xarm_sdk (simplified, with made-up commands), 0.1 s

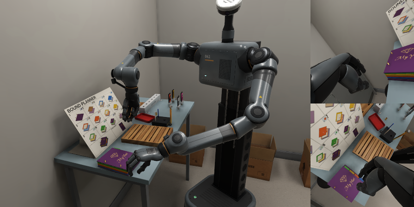R 632 -178 212, 59 27 -76, -66 -38 -65, 15, tips 17 31 123, 25 63 125, 6 63 125, -13 40 67. L 734 39 78, 42 -28 -86, -81 32 -50, 26, tips 17 -26 124, 25 -68 125, 6 -68 125, -14 -68 121. Base. Camera 1095 661 639, -58 -74 -35, -77 63 -5
right.set_servo_cartesian([631.6, -177.5, 212.1, -139.3, -2.8, -62.2])
right.set_gripper_position(132)
right.move_thumb(16.7, 31.4, 123.2)
right.move_index(24.9, 62.6, 124.6)
right.move_middle(5.6, 63.1, 124.8)
right.move_ring(-13.1, 40.2, 66.6)
left.set_servo_cartesian([734.0, 39.3, 77.9, -150.1, -5.6, -114.5])
left.set_gripper_position(228)
left.move_thumb(16.7, -25.6, 124.1)
left.move_index(25.4, -67.8, 124.9)
left.move_middle(5.6, -68.0, 124.5)
left.move_ring(-14.5, -68.2, 121.1)
base.move(0.0, 0.0, 0.0)

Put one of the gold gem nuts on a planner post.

right.set_servo_cartesian([631.6, -177.5, 211.8, -139.3, -2.8, -62.2])
right.move_thumb(16.8, 31.9, 123.2)
right.move_index(25.1, 62.1, 124.6)
right.move_middle(5.6, 62.6, 124.7)
right.move_ring(-13.2, 40.2, 66.4)
left.set_gripper_position(425)
left.move_thumb(16.7, -9.5, 125.1)
left.move_index(27.4, -85.7, 126.9)
left.move_middle(5.6, -79.9, 126.5)
left.move_ring(-13.5, -56.2, 114.1)
